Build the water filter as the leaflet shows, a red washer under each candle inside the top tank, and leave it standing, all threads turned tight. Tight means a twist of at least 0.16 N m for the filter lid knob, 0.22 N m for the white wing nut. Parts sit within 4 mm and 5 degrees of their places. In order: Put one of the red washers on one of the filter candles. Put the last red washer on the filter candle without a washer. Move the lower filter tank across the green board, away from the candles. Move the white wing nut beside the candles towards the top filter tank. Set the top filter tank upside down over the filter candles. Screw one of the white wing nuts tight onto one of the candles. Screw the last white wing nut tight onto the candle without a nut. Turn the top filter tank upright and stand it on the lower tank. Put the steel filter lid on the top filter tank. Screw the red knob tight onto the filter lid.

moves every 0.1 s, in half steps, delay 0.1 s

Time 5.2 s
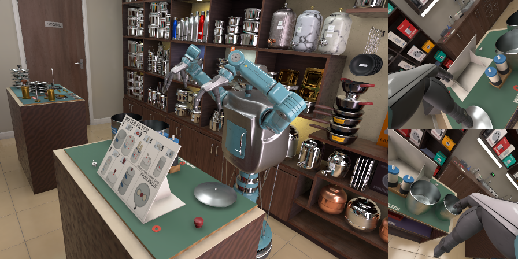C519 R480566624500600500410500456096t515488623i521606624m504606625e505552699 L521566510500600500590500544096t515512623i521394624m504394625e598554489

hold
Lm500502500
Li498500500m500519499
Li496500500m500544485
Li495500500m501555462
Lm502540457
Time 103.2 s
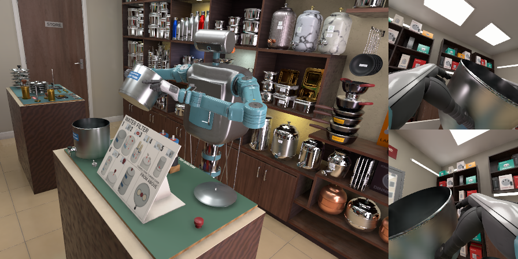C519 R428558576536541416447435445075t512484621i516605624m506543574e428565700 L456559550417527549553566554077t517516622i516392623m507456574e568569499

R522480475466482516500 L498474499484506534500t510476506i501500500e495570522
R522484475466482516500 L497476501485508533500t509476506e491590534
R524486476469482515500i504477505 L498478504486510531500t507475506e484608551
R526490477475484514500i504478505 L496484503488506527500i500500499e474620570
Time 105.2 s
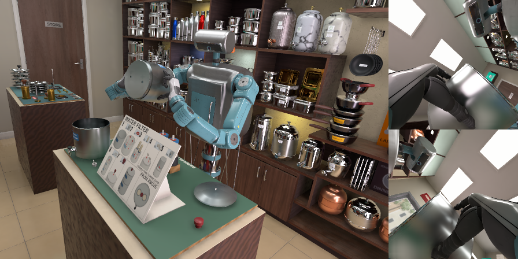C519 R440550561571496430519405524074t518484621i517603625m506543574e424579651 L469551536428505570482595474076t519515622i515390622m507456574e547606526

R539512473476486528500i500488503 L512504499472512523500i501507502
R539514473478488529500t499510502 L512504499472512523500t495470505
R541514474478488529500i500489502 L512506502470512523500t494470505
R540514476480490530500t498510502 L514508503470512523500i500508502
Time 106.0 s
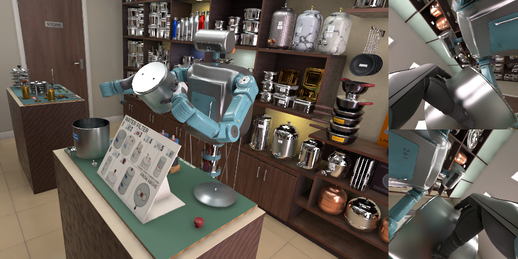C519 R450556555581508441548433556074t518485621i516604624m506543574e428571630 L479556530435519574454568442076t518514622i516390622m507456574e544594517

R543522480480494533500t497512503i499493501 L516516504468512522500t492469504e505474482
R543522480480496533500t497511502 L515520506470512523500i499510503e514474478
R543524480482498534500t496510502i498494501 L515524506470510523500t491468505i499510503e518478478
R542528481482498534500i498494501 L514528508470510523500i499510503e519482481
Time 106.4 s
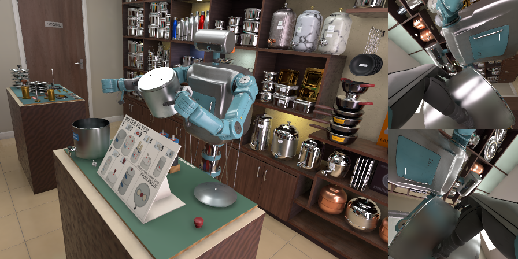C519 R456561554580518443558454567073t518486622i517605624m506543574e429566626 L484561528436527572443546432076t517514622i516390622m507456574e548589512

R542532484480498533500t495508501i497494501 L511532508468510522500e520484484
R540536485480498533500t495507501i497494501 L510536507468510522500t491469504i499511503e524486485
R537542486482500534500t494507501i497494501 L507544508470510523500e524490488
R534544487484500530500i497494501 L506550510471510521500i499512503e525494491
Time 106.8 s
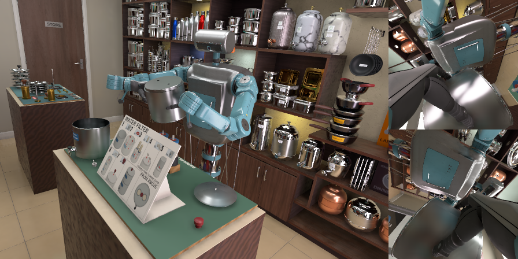C519 R461569552574530440567478571073t518487622i517607623m506543574e428565628 L489568526434534567436522427075t516513623i516390622m507456574e555586508

R530544486487500525500i496494501 L501548512475508516500e523496492
R524536488491500518500t493507501i496494501 L493538512484508514500e514496494
R519518490494500508500i496494501 L491520513491506509500t491470504i499513504
R516504488496500503500i496494501m500500501 L490506515m499501500
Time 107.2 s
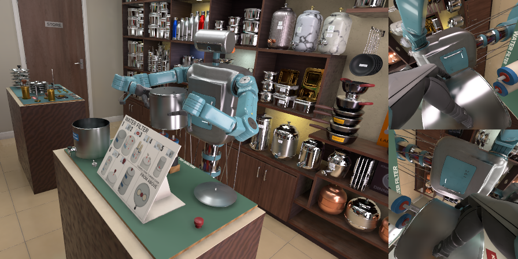C519 R464578552567539436570497572073t518487622i516607623m506543574e426566631 L491578525433538564432502427074t516513623i515390622m507456574e562585506

Rt492507501 Lt491471504
Ri496495501 Li499513504
Lt491471504i499514504
Rm500500501 Li499514504
Rt492507501 Li499514504
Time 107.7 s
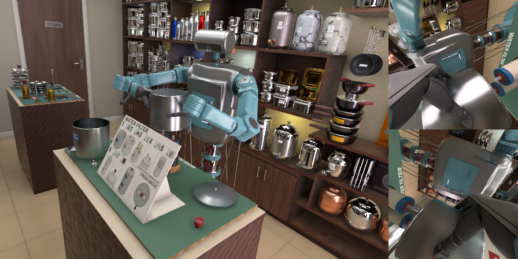C519 R464579552566539436570499571073t516487622i515607623m506543574e426566632 L491579525432538563432501427074t515513623i516391622m506457574e562585505

Lt491471504i499514504
Lm501499500
Ri496496500
Ri496496500
Rt492507500m500501501 Lt491472504i498515504
Li498515504
Li498515504
Rt493507501i497495501m500500501
Lm499500501
Li498515504
Ri498495501
Ri498495501 Li498516504
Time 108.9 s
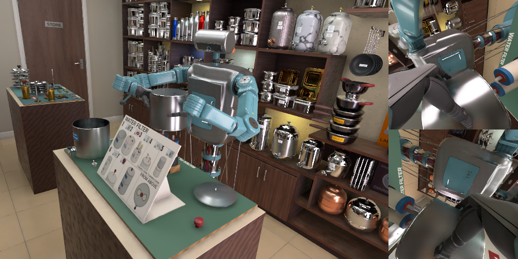C519 R464579552566539435570499571073t515488622i515608623m506543575e426566632 L491579525433538563432500427075t515513623i515392623m506456575e562585505

Rt494507501i498495501
Ri498495501m500499501 Lt492473504
Ri498495501
Ri498495501
Ri498495501 Lm501501500
Ri498495501
Ri498495501 Lt492472504
Ri498495501m499500500
Rt495507501i498495501
Ri498495501
Ri498495501 Lm500499500
Ri498495501
Ri498495501m500501500 Lt493471504
Lm499500500
Rm501500500
Rm501500500
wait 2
Rm500500501
Ri497496500
Lt494471505
hold
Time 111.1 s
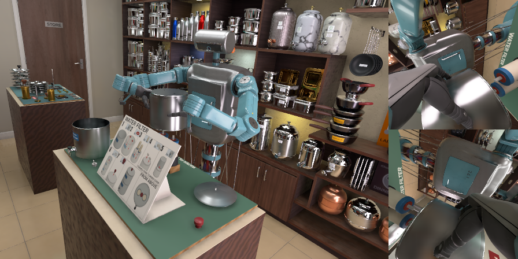C519 R464579552566539435570499571073t515488622i515608623m506544574e426566632 L491579525433538563432500427075t515514622i515392623m506456574e562584505

Rt495507501
hold
Lm501500500
hold
Ri497495500
Ri497495501 Lt492471504
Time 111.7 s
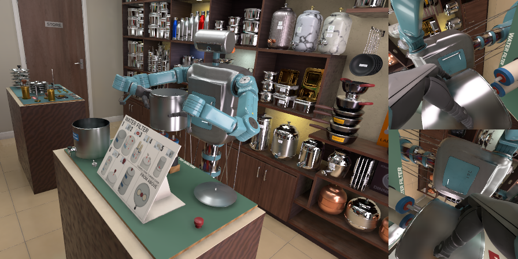C519 R464579552566539435570499571073t516488622i515608623m506544574e426566632 L491579525433538563432500427074t516513622i515392623m507456574e562584505

hold
Ri498495501 Lt492472504
Rt494507501i498495501
Ri498495501
Ri498495501 Lt492471504m499500500
Ri498495501
Ri498495501
Ri498495501m500499501
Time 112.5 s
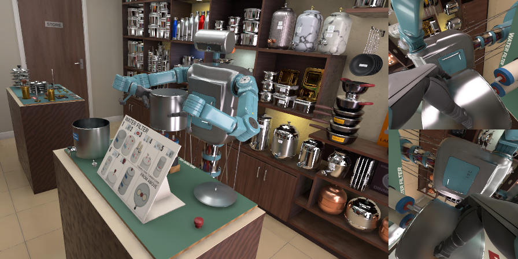C519 R464579552566539435570499571073t515488622i515608623m506543574e426566632 L491579525433538563432500427074t515514623i515392623m507456574e562584505

hold
hold
Rm500500501 Lm501500500
Rt493507501
hold
Lt491470504
hold
hold
Rm500501501
hold
Lt492471505m499500500
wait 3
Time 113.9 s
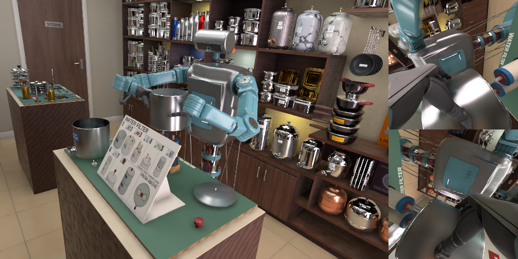C519 R464579552566539435570499571073t515488622i515608623m506543574e426566632 L491579525433538563432500427074t515514622i515392623m506456574e562584505

Lt492472505
Ri497496500
hold
hold
Rt494507501 Lt492472504
Rm499500500 Lt492473504
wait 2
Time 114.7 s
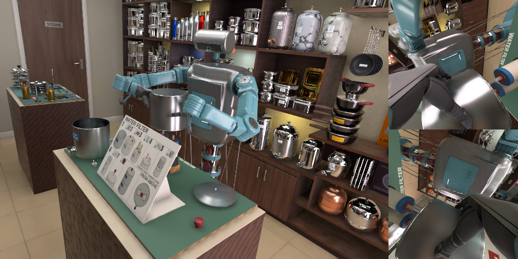C519 R464579552566539435570499571073t515488622i515608623m506544574e426566632 L491579525433539563432500427075t515514622i515392623m506456574e562584505

Rm500500501
Lt493472504
hold
R516508488498494499500m501501501 L487512516500500504500e502502501
R514532487496490503500 L490538519498496508500e524508501
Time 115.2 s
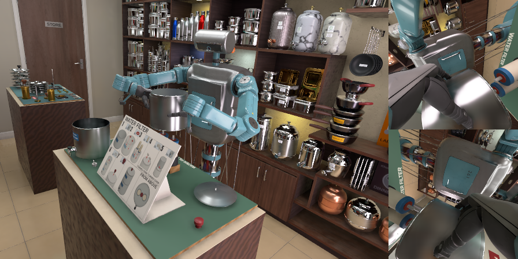C519 R464579552566539435570499571073t515488622i515608623m506543574e426566632 L491579525433538563432500427075t515514622i515392623m506456574e562584505

R516560488495490504500 L492564519496496507500t492471504e530520507
R517582489 L491584518m501500500
R517594489 L487594516
R517596489 L485598515501502503500
